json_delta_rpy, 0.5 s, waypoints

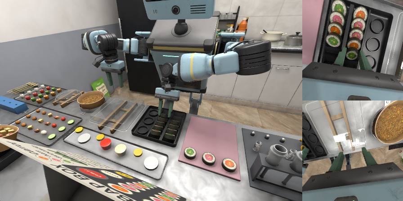R 412 -261 953, 1 0 -100, 0 -100 0, 56. L 426 11 840, 42 0 -91, 1 -100 0, 38. Base. Camera 948 187 1273, -76 -36 -54, -40 92 -5

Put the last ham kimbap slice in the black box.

{"left": {"position": {"x": 0.0, "y": 0.3, "z": 8.4}, "grip": 0.44}, "base": {"forward": -0.1, "left": 0.1, "turn_left": 0.0}}
